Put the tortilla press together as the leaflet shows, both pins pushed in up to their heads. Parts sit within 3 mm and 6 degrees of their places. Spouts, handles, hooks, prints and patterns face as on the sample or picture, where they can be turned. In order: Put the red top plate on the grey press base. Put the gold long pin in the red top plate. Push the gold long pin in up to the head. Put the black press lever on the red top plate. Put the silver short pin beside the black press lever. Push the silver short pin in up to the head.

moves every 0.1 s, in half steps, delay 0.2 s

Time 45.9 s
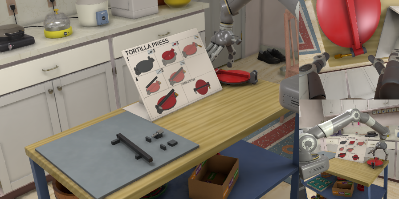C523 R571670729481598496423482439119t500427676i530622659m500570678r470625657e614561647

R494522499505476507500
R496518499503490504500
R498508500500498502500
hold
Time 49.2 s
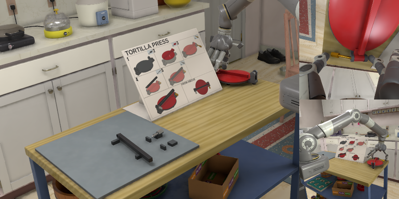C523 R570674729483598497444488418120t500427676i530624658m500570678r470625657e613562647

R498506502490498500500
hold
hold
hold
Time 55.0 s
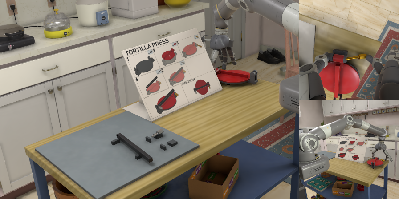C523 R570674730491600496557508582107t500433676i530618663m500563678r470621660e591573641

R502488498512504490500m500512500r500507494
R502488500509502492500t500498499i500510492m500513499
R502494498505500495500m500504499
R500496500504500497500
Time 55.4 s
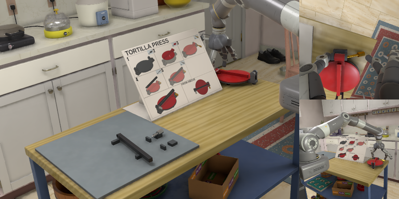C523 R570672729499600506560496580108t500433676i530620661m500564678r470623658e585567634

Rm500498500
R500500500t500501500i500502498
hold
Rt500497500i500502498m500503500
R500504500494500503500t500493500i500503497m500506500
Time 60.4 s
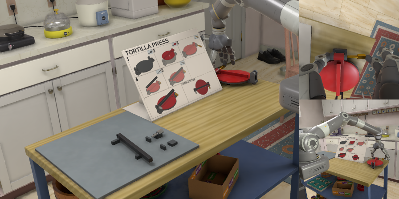C523 R571672729499600508560494580104t500433676i530595676m500560678r470595676e584566633

hold
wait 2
R497500496500500502500t500509500i500501500m500488500
R495502493501500504500t500512500m500483499
R494500491501500506500t500512500m500482499
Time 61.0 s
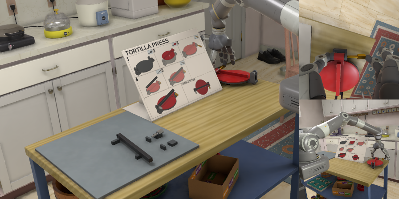C523 R571672729499600508560494580103t500434676i530594676m500560678r470595676e584566633

R497500492i500499500m500482500
R497498494503500504500
R497498494503500504500t500510501m500485500
R497498496503500504500t500510500m500486499
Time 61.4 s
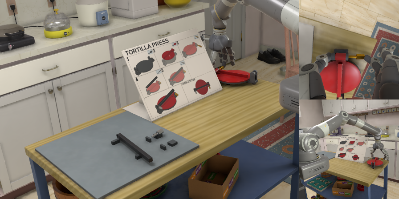C523 R570672728497600509560495580095t500438676i530595676m500556678r470595676e584564632

R497500496503500504500
R499500496503500504500
R499500496503500504500t500509500m500486499
R497500496503500504500t500509500
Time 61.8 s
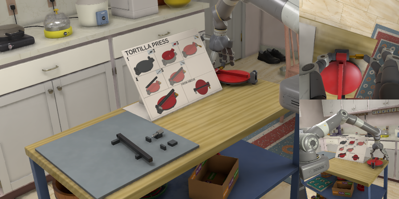C523 R569672727494599512560494580090t500440677i530594676m500554678r470595676e584561630

R497500496503500504500m500486499
R497500496503500504500
R497498496503500504500t500509500m500486499
R497500496503500506500
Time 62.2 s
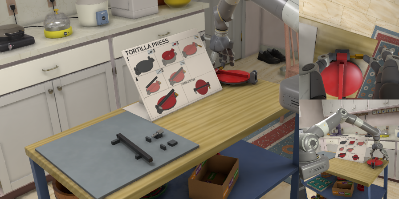C523 R569672726491599514560494580087t500442677i530594676m500552678r470595676e584559629

hold
R500500498503500504500m500486499
R499500496503500504500
R499498496503500504500
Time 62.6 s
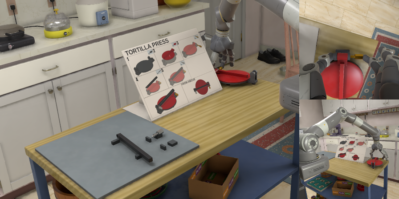C523 R569672726488598516560494580085t500443677i530594676m500551678r470595676e585557629

R497500496503500504500
R497500496t500508499
R497500496
R497500496
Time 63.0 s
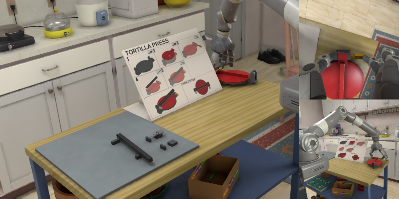C523 R568672725486597518560494580083t500444677i530594676m500550678r470595676e586555628

Rm500486499
hold
Rm500486498
Rt500508499
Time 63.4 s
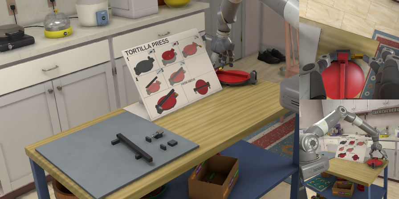C523 R568672725486597518560494580082t500444676i530594676m500550678r470595676e586554628

hold
Rt500509500
Rt500512499m500484498
Rm500483498
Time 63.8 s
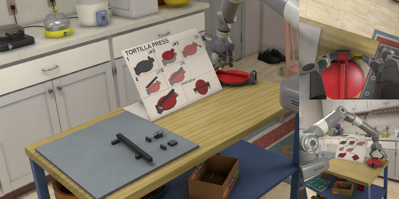C523 R568672725486597518560494580080t500444676i530594676m500548678r470595676e586554628

Rt500514499m500482498
hold
hold
hold
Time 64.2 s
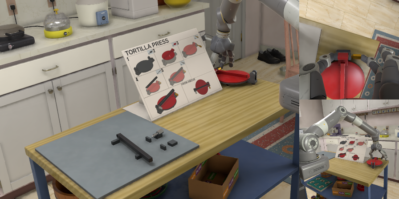C523 R568672725486597518560494580074t500446676i530594676m500544677r470595676e586554628

Rt500512499
hold
hold
hold
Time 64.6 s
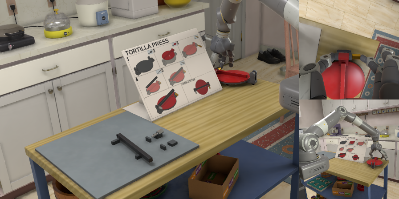C523 R568672725486597518560494580071t500448676i530594676m500542677r470595676e586554628

hold
hold
Rt500511498
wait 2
Rm500487498
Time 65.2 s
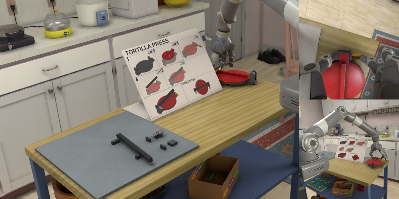C523 R568672725486597518560494579070t500449676i530594676m500542677r470595676e586554628

Rm500487498
Rt500511499
hold
Rm500486498
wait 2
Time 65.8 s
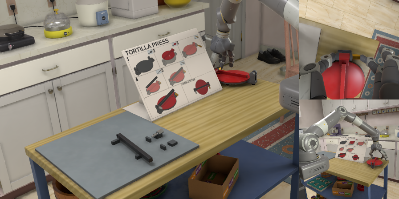C523 R568672725486597518561494579069t500449676i530594676m500542677r470595676e586554627

hold
hold
hold
hold
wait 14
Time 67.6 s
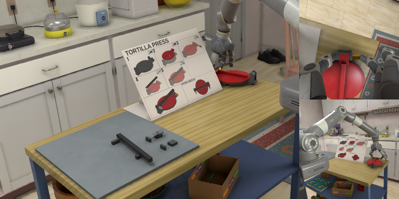C523 R568672725486597518561494579069t500449676i530594676m500542677r470595676e586554627

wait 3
Rt500507499m500491498
Rt500502500m500498500
Rt500499500m500501501
Rt500498500m500502501
Rt500499500
hold
R500496498
R500486498
R502476498
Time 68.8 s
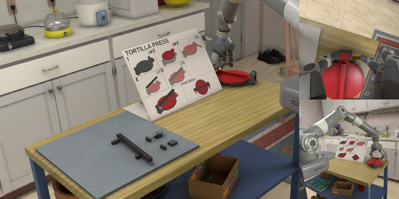C523 R568672725486597518560494580073t500447676i530594676m500544678r470595676e586554628

R511474492498500498500t500502500
R526478484495500497500t500498500i500514493m500509500r500513493
R546486472493502493500t500495500i500520489m500512500r500520489
R561492463488502490500t500496500i500520488m500511500r500520488
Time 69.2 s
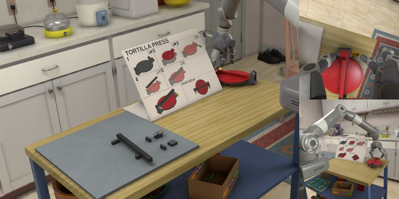C523 R570667723487598517560494580073t500448676i530595676m500544678r470595676e586552626

R572498457484500487500i500516489r500517488
R577502454483502485500t500497500i500512491m500503500r500511491e499492494
R572504457486502486500t500498499r500508494
R558506462488500490500t500498499i500504497
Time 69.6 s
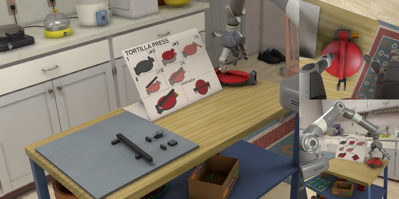C523 R584666715495600508561497579089t500443677i530619662m500556678r470618662e588547624

R550508471
R537510480
R522514486t500499500i500502498
R511516492
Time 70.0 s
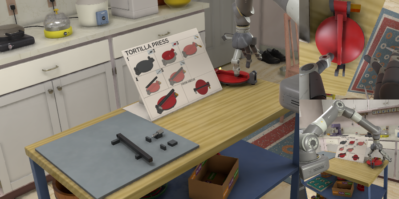C523 R596668707500600502561498579092t500441676i530623659m500557678r470624657e589545623

R506510497r500500499
hold
Rr500501499
Rr500503497
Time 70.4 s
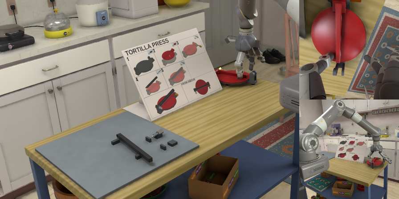C523 R599670706500600502561498579093t500440676i530623659m500557678r470623659e590544624

Rr500503497
R503500504r500505496
R505500507r500503497
R508500509
R507500507r500504496
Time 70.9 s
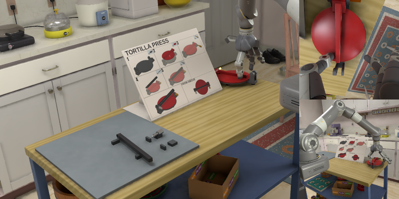C523 R599670706501600502561498579093t500440676i530623659m500557678r470620661e590545624

R505498505
R503498506r500505496
R503500504t500501500r500505496
hold
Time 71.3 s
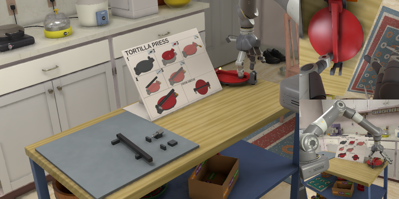C523 R600670707501600502561498579094t500439676i530623659m500557678r470621661e591545625

Rr500501499
Rt500502500r500501499
R498496498t500501500i500502498m500495500
R495484493m500489498
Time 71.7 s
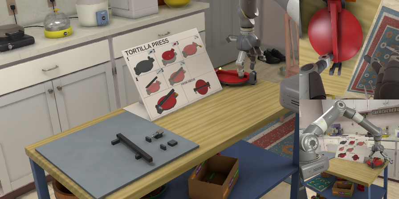C523 R600670708501600502561498579094t500439676i530623659m500557678r470623658e591545625

R489472482t500499500m500489497
R479464459t500499500m500488490
R469464436m500486483
R462464419m500488486
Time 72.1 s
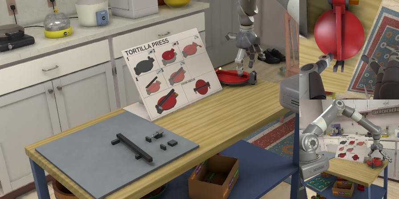C523 R599666705501600502561498579083t500440676i530622659m500546676r470623658e591543623

R456468408500494498500m500489492
R453472402498480498500m500490498
R453476402498466498500t500509500i500502498m500497498r500501499
R451480405500454498500t500501500m500500499e514456427
